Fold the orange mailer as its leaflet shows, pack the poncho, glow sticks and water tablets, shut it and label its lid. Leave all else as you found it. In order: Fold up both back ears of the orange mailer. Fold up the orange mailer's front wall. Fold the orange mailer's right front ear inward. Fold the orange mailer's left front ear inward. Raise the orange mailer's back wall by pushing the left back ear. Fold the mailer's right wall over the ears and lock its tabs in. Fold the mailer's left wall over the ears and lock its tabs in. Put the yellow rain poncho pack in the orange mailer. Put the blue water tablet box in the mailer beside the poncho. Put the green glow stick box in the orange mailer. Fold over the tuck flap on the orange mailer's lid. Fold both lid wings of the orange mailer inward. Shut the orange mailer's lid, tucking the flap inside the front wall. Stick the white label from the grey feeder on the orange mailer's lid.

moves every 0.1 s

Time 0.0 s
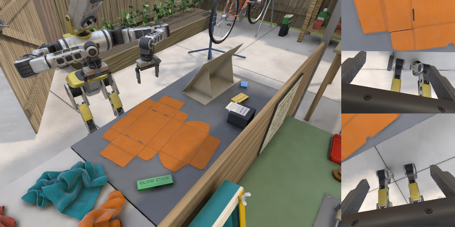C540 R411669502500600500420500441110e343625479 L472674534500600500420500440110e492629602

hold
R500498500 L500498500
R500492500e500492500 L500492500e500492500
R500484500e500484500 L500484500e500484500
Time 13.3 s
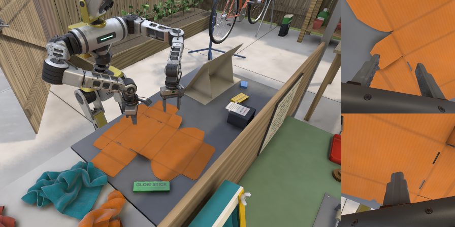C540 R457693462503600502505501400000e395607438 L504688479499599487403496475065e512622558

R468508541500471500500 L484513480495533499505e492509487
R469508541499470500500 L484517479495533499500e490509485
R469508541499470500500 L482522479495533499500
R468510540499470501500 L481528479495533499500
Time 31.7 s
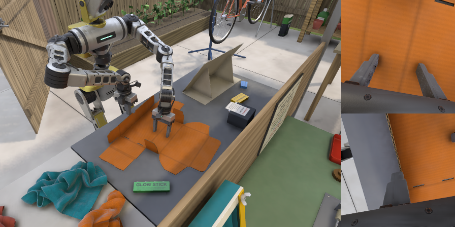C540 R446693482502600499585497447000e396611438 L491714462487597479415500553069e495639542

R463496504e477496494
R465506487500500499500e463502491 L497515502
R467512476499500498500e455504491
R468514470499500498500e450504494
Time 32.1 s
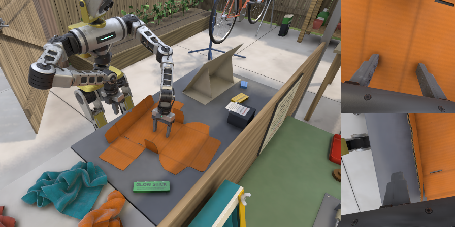C540 R431694479503600498585496447000e381611435 L491714462487597479415500553069e495639542

R469514468499500497500e443510498
R471514470498500497500e443514501
R482510481e467510504
R495504493
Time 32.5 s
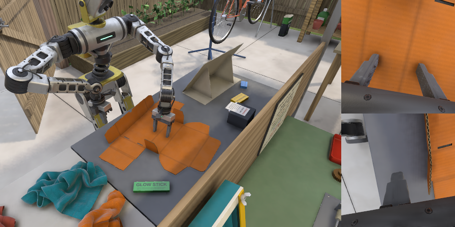C540 R419699468507600496585492447000e359615435 L491714462487597479415500553069e495639542

hold
hold
R501510485497500495500
R503519472494499490500e474514506
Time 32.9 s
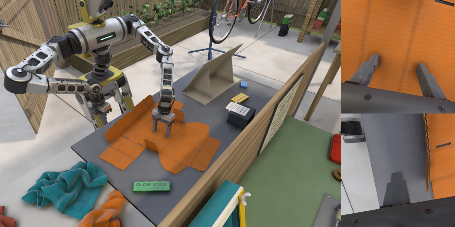C540 R419701466510599494584489447000e357616436 L491714462487597479415500553069e495639542

R507526471493499488500
R513527475492500488500
R518520475494500490500
R523510474497500494500
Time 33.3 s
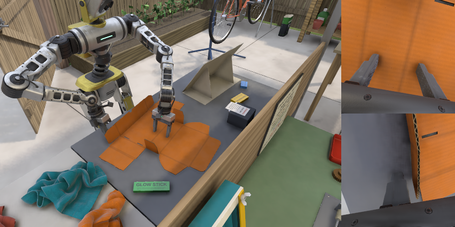C540 R423710455525596484582471450000e353622437 L491714462487597479415500553069e495639542

R529500477
R535492483
R539489493
R539491505e538497496
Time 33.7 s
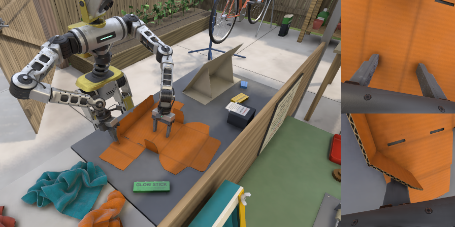C540 R438709447528594483581467451000e363621435 L491714462487597479415500553069e495639542

R535497516
R530503524
R520507532
R510507537
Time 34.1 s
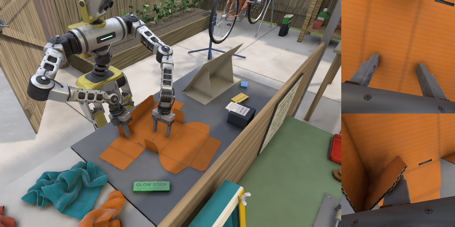C540 R450708455528594483581467451000e379624435 L491714462487597479415500553069e495639542

R500509534
R496508524
R498497498
R500483473e484482495 L497512502
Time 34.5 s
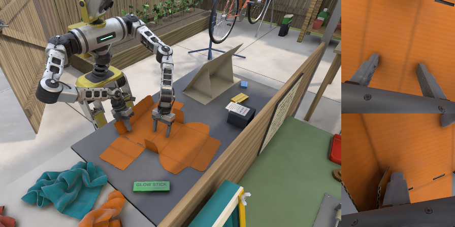C540 R450711467528594483581467451000e383627436 L491714462487597479415500553069e495639542

R494473465e471474493 L501494502501500500500
R484467470e465476496 L503473505501499499489
R477463480e460477498 L498462518501499498500
R477462489500500500523 L489468535502500497483
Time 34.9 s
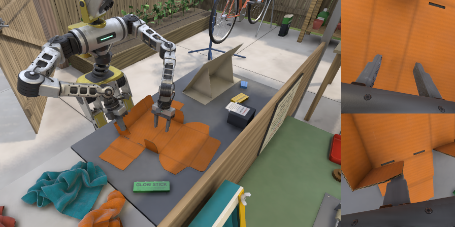C540 R444696453528594483580467451000e368616434 L491704466489598481415500552058e501634546

R495471501503499501500 L484478544503500497500
R516483511507498503540 L481482547504500497485e523481531
R531501518510497505540 L480485548504500498500
R537515522512497506540 L480487548504500498484
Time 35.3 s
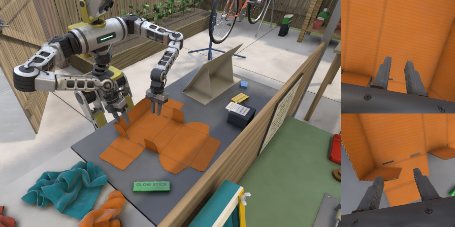C540 R448688457525597493583475450064e371612434 L483696486493599485415502552025e512626560

R537524525515498506540 L479489548505500497500
R535527525517499506528 L479490549505500497491
R531530523515500506500e541521510 L479490549505500497500e508488519
R527533520512500505500e536522512 L479492549505500497500
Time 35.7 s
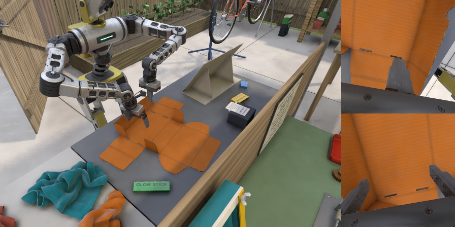C540 R464699467515598516585495448108e391620437 L474691507498600491415503552000e516622569

R517535512507500502500 L478495549505500497500
R507534504 L477499549505500497500
R501526500 L476508545504500498500
R499518499 L477515538503500499500
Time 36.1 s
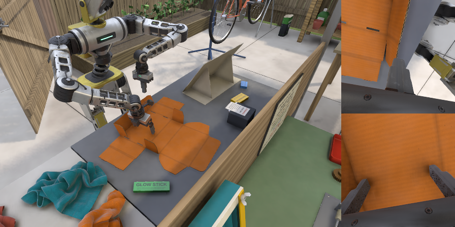C540 R468713470513597522586500448108e399629441 L464691527503600497415504552000e518622574

R500514500 L485512522
R499518500 L495505507
R499519500
hold
hold
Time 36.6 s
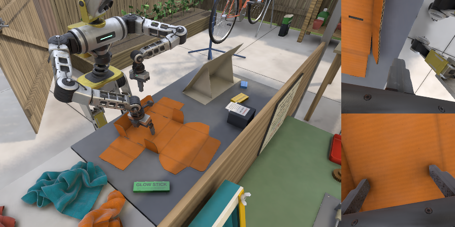C540 R468714470513597522585500448108e399630441 L460694534503600498415504552000e517625574

L502500498500500500500
hold
L502503498500500499500
L503515497497500495500
L506528495494500490500
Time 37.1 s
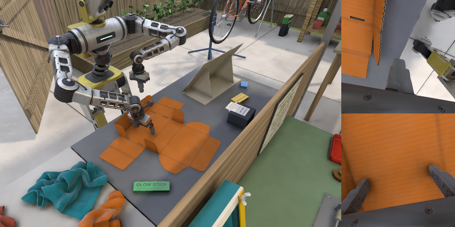C540 R468714470513597522585500448108e399630441 L461695533505600497415506552000e517626573

L510532494493500488500
L514531494493500488500
L520527494493500489500e496511497
L526520494494500491500
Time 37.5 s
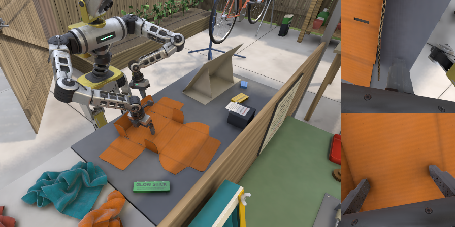C540 R468714470513597522585500448108e399630441 L466710531525596485418529550000e514634570

L532508491497500495500
L534498487
L531491480500500500500
L525489473
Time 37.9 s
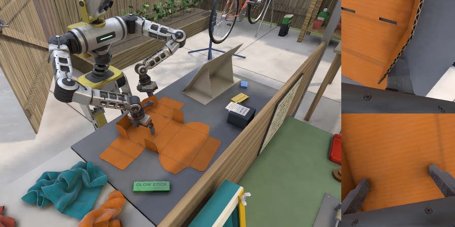C540 R468714470513597522585500448108e399630441 L479710526529594482420534549000e517629575

L516490466
L507492463e495492477
L497498463e491498471
L489504464e487505468
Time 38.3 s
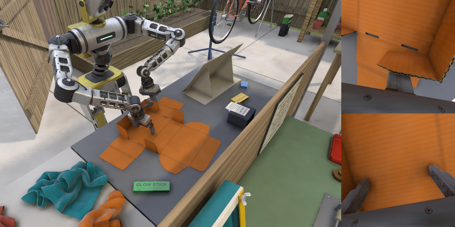C540 R468714470513597522585500448108e399630441 L482707511529594482420534549000e514626566

L480507470e485509469
L474509477
L473510485
L479509493
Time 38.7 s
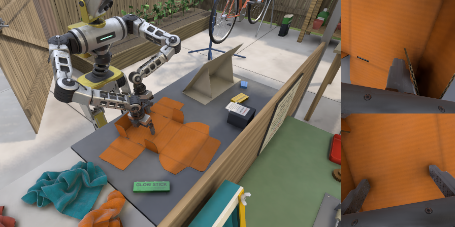C540 R468714470513597522585500448108e399630441 L472710501529594482420534549000e507631553

L503496503
L525481513
L528471523
L518468529e519472531
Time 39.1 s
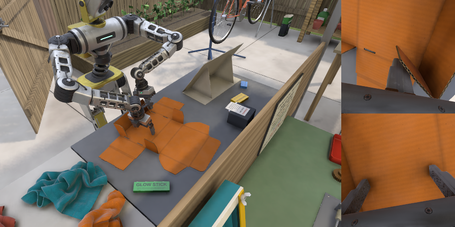C540 R468714470513597522585500448108e399630441 L477703506529594482420534549000e512626561

L506465530
L500463526501500500531
L508466513503498502500
L521474499505497505540
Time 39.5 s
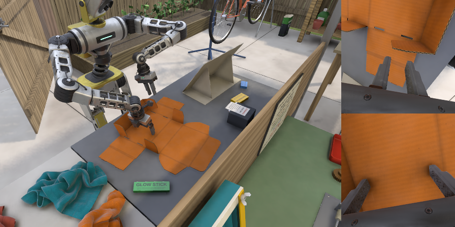C540 R468714470513597522585500448108e399630441 L479687517528594483419533549031e517615571

L532487484507497507540
L537498473507498509540
L538504467506499511534
L537508466506501511500
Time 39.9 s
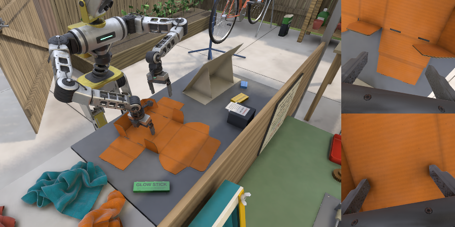C540 R468714470513597522585500448108e399630441 L494684507516599494414517549105e518613573

L536510466505502510500
L536511467504502509500
L536516469502502507500e491511476
L533520472501502505500e489512475
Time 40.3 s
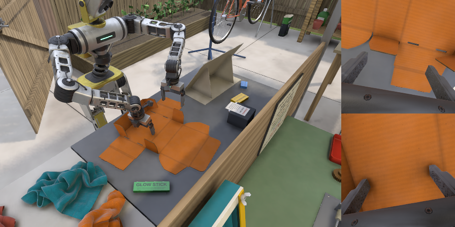C540 R468714470513597522585500448108e399630441 L509688493502600499414502552105e514618564

L521515482
L509506493
hold
L502502499
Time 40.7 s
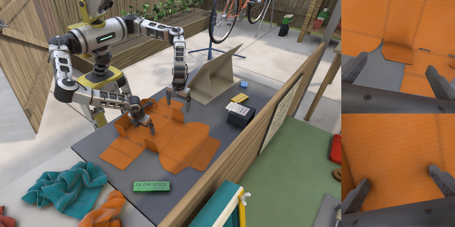C540 R468714470513597522585500448108e399630441 L514691489500600500415500553105e512621559

hold
hold
L502503499
L502503498
hold
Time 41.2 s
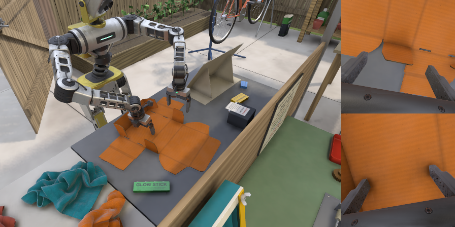C540 R468714470513597522585500448108e399630441 L514691489500600500415500553105e512621559

hold
hold
L500515500
L499528501500500500504
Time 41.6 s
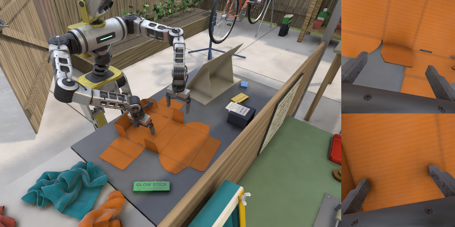C540 R468714470513597522585500448108e399630441 L513695490500600500415500553105e512622559

L498532502
L496527502
L491518505
L487509507501500501500
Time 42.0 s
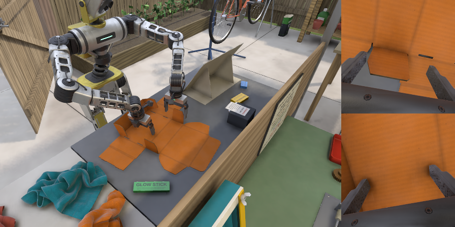C540 R468714470513597522585500448108e399630441 L510705492500600500415500552109e512627560

L487495507503500505500
L486484508505500509500e502492500
L483480509507500512500e501491499
L480482511508501513500e501494500
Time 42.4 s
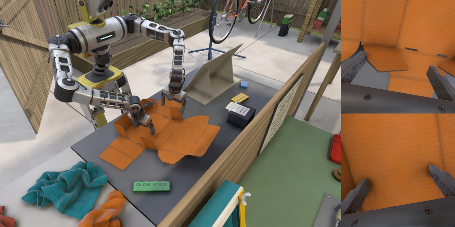C540 R468714470513597522585500448108e399629441 L505697495490599505415488552110e513624561

L477487513508501511500
L475492515506500508500
L474497516
L474503516
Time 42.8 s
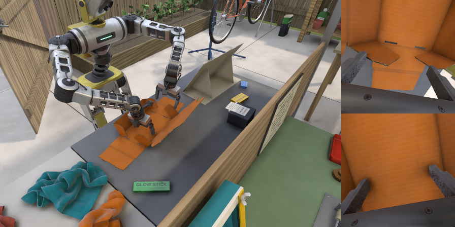C540 R468714470513597522585500448108e399630441 L496691500484598509416481551110e514622564

L475508515
L477512514502501503500
L483516511499501497500
L489519507496500493500e501500503
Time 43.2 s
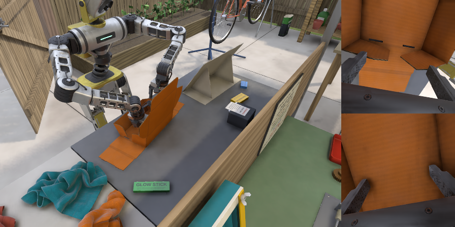C540 R468714470513597522585500448108e399630441 L487694505490599506415488552108e516623568

L497517501497500495500e500502501
L502517497500500499482e498506496
L503520495499501498500
L502520495498501496484
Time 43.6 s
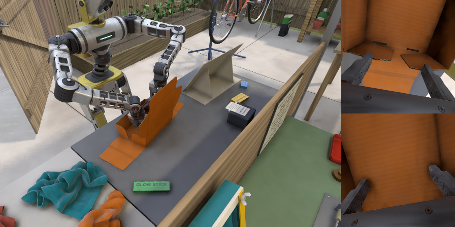C540 R468714470513597522586500448108e399630441 L489695503496600502415496552076e516621567

L501520498
R500515500 L500517500
R499496500
R498474499e494482494 L499517502
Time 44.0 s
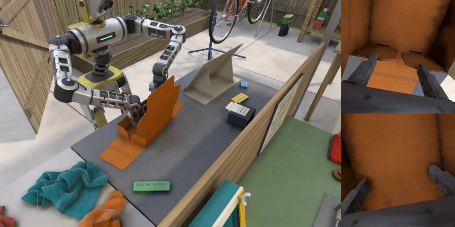C540 R468712471513597522586500448108e398630441 L489695502498600500415498552073e515621567

R497455493500501498500e485471490
R491452485498501498486
R484460475496500498500
R478470467494499498488
